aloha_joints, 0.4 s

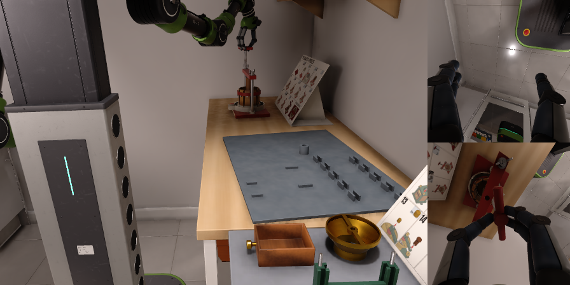R joints 26 69 54 -13 -96 -156, 703 -539 1206, -11 16 -98, -57 80 19, 14, tips 0 -16 144, 12 15 146, -12 15 146. L joints 0 -43 129 0 -108 0, 192 220 796, 30 0 -95, -95 0 -30, 126, tips 0 75 145, 12 -74 147, -12 -74 147. Torso joints 651. Base. Camera -928 -405 1339, 93 2 -36, 1 -100 -4
[-0.005, -0.750, 2.249, -0.001, -1.892, 0.003, 1.00, 0.000, 0.075, 0.145, 0.012, -0.074, 0.147, -0.012, -0.074, 0.147, 0.456, 1.196, 0.935, -0.231, -1.673, -2.726, 0.11, 0.000, -0.016, 0.144, 0.012, 0.015, 0.146, -0.012, 0.015, 0.146, 0.651, 0.000, 0.000, 0.000]

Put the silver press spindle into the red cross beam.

[-0.002, -0.750, 2.248, -0.002, -1.892, 0.000, 1.00, 0.000, 0.075, 0.145, 0.012, -0.074, 0.147, -0.012, -0.074, 0.147, 0.453, 1.193, 0.940, -0.229, -1.668, -2.728, 0.00, 0.000, 0.002, 0.136, 0.012, 0.001, 0.140, -0.012, -0.002, 0.139, 0.651, 0.000, 0.000, 0.000]
